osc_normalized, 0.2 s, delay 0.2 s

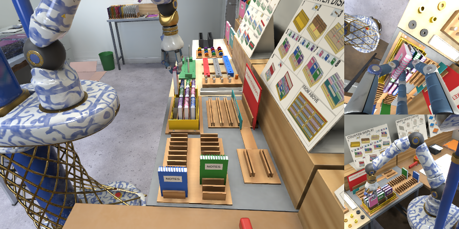R 438 243 164, 7 0 -100, 100 -3 7, 19, tips 0 -15 148, 15 11 148, -15 11 148. Base. Camera 498 -624 507, -9 83 -55, 100 6 -6

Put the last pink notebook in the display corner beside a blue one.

[-0.005, -0.009, -0.043, 0.009, -0.018, 0.000, 0.94, 0.000, 0.000, 0.000, 0.000, 0.000, 0.000, 0.000, 0.000, 0.000, 0.000, 0.000, 0.000]
